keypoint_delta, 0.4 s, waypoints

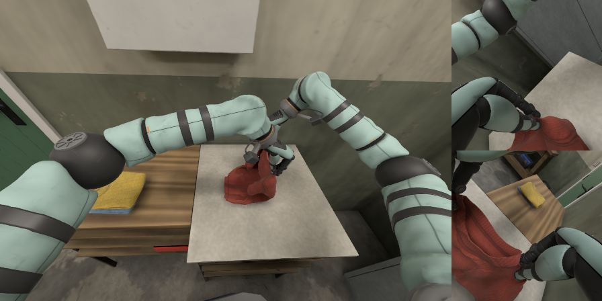R 149 329 400, 3 100 0, -100 3 -5, 0, tips 11 36 105, 19 44 106, 4 44 106. L 154 329 274, 3 100 1, -100 3 -5, 0, tips 13 -34 106, 19 -44 106, 2 -40 105. Base. Head -12 33. Camera 510, 2 68 73, 100 -3 0

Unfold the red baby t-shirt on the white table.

R485465487501501500501501500t504527488i497484492m500491495 L487465487496500500505500500t503473488i496518492m502507497 B500500500
